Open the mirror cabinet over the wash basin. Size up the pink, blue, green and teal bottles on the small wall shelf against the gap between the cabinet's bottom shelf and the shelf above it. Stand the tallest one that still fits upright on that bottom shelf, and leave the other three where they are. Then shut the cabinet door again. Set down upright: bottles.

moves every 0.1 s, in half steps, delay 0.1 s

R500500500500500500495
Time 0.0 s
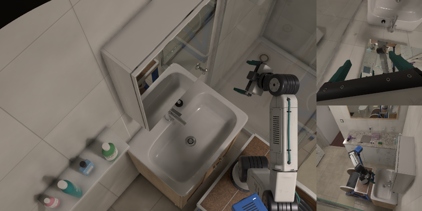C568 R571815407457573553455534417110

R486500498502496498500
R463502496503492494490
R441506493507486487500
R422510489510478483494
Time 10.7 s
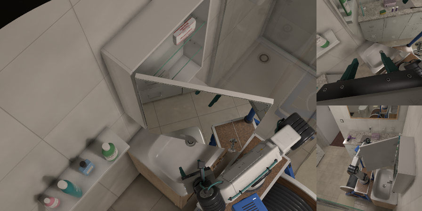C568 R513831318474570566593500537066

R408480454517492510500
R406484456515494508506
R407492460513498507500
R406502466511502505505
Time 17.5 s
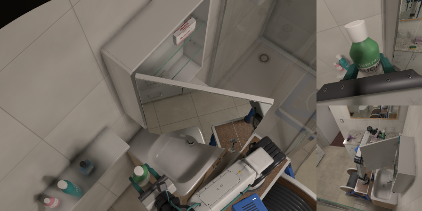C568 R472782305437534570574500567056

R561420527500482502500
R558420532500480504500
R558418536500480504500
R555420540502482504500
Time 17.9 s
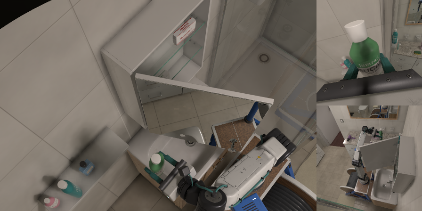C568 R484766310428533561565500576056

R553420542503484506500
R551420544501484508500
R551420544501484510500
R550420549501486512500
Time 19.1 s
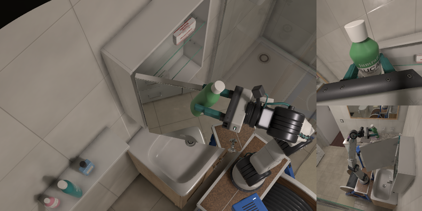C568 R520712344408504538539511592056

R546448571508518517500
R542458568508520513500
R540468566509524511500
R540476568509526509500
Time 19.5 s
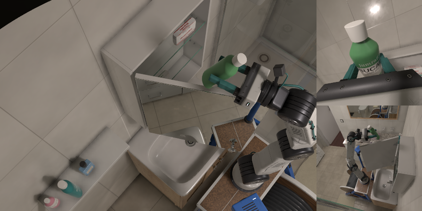C568 R530701359413489549548512587056

R540482568509526505500
R544490567506528501500
R548498567504530498500
R550510567501530492500
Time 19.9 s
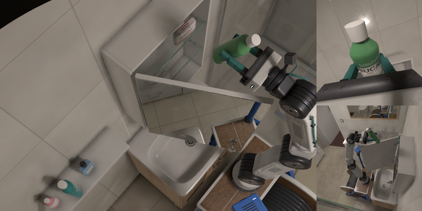C568 R539696374425482564563509577056

R552524565496528486500
R553538560492526483500
R550556555488526479500
R548574547481522476500
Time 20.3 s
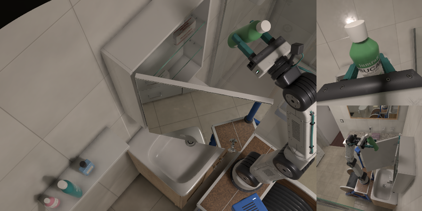C568 R551701387439489578578503562056

R542588537475516475500
R532598533473510477500
R517606528473502479500
R503610524476496483500
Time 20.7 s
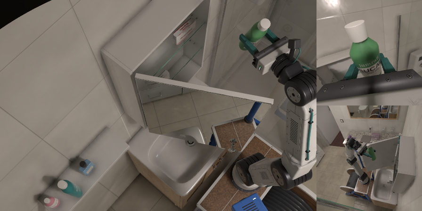C568 R560719396449512585585497552056

R491608523478492484500
R481604524481488488500
R473602527485484490500
R467600528489482491500
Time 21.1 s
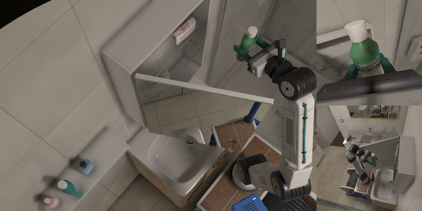C568 R558743402446531578582497557056

R465596528491482493500
R463594530491482495500
R461594531494480497500
R461594529496480496500
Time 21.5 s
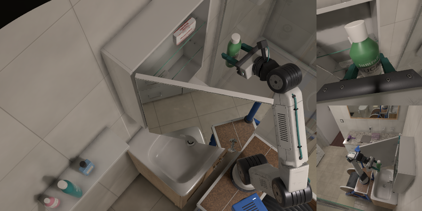C568 R550765408438540568573497568056

R461592529498480496500
R461592529498478496500
R463596528498478498500
R465596526498478500500
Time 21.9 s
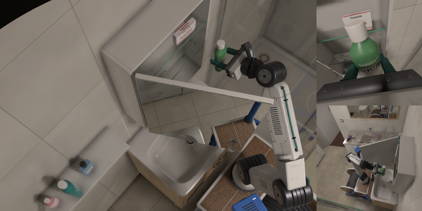C568 R542784414431542558563497578056

R466594524498478500500
R470596523498478500500
R474598521500478502500
R478600519500478504500
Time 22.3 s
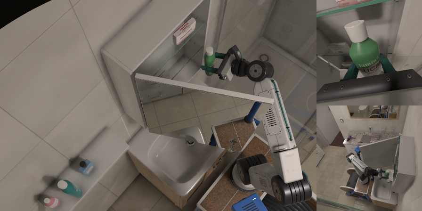C568 R534805420422543545549498587056

R483600514500478504500
R487600514500480504500
R493594509501482506500
R499584506499484506500
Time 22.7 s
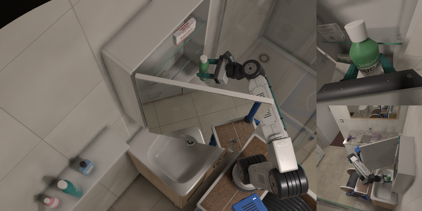C568 R529830424414540530532499595056

R502572504499486506500
R502560502501490506500
R502548500501492506500
R502534500500494504500
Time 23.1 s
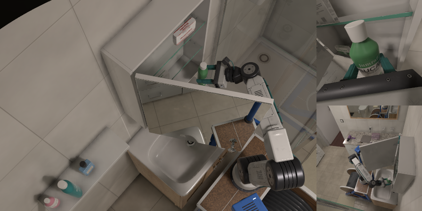C568 R529847425409536521522500598056

R502516500
hold
hold
R486498502
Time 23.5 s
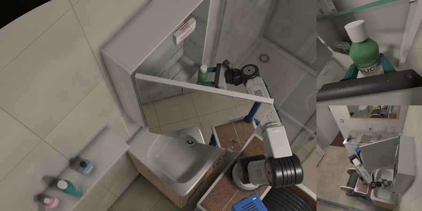C568 R530852425408534518519500598056

R468498506
R455498509
R449498510
R447498510
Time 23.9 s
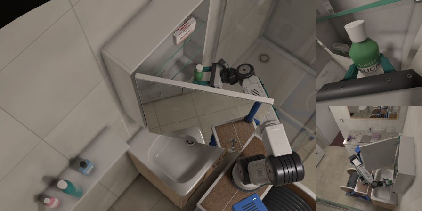C568 R525851426408534518520500598056

R449498510
R453500509
R458498507
R462498506
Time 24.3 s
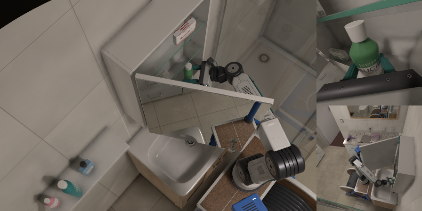C568 R512852429408534518520500598056

R468498506
R475500507
R478500504
R484502504
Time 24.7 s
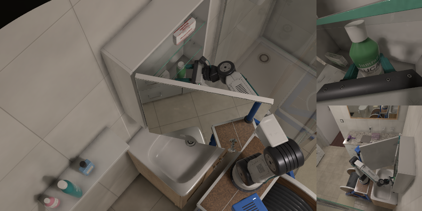C568 R505851430408534518520500598056

R488504501
R492508501
R496510500
hold
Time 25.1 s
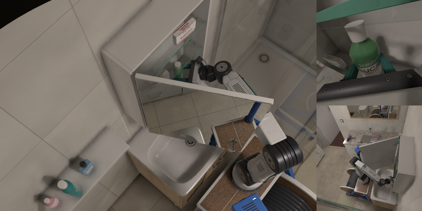C568 R502853431408534518520500598056

R500502500500500500523
hold
hold
hold
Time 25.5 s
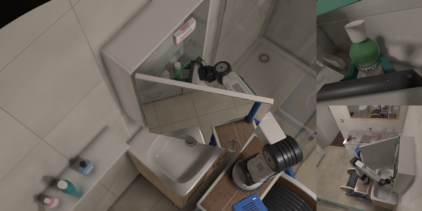C568 R502854431408534518520500598056

hold
hold
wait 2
R526500495
R553500488
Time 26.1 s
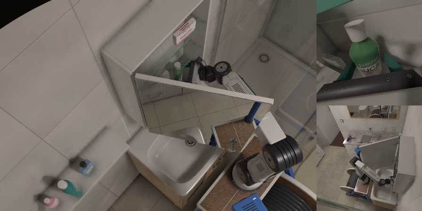C568 R502854431408534518519500598079

R573498484
R579498485500502498500
R575484487497510490500
R565466491494518485500
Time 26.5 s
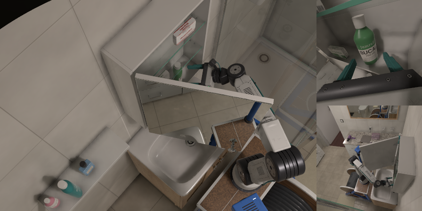C568 R516854428408534519520500598079

R553436490496522482500
R543412489496524484500
R535398486499524490500
R530396484499522494500
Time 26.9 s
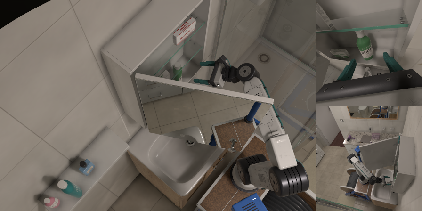C568 R528841426416545531535500594079

R528396483500520496500
R528394483502520496495
R528394481502520498500
R528396479502520502489
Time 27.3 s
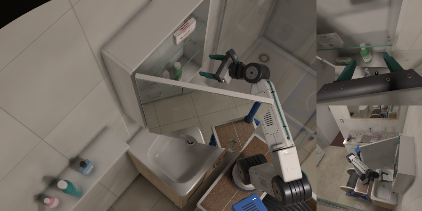C568 R536814421425549546551498586079

R528396479502518504500
R530394477504518504494
R530396479504518504500
R529394475505518506495
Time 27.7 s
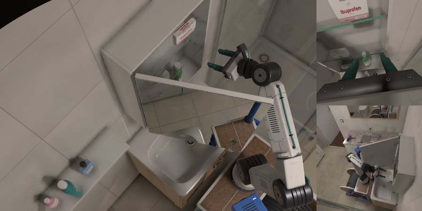C568 R542791416432546557563498577062

R530396477507516507500
R529394475509516507494
R527394475509516509500
R527394473509514511500
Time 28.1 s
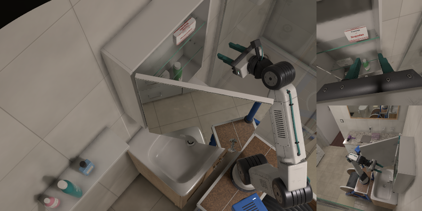C568 R549768411438540567573498569051

R525394471511512511500
R521394471512512513500
R517392470514512515500
R513390468516510516500
